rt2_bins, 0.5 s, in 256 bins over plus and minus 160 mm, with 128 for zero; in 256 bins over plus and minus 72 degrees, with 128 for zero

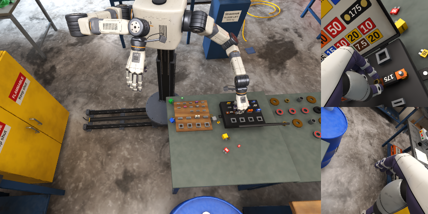R 519 18 1380, 0 0 -100, 100 0 0, 96, tips 15 -12 123, 21 106 124, 4 106 125, -13 107 122, -28 104 102. L 344 574 955, -1 0 -100, -92 -39 1, 1, tips 14 -35 125, 16 -57 125, 6 -44 70, -10 -40 62, -21 -39 56. Base. Camera 1008 240 2019, -48 -14 -86, -22 98 -4

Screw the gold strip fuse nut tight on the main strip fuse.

0 128 128 128 128 128 128 0 128 128 128 128 128 128 128 128 128 128 128 128 128 128 128 128 129 128 128 127 62 255 128 128 128 128 128 128 128 128 125 128 127 125 127 127 126 128 128 128
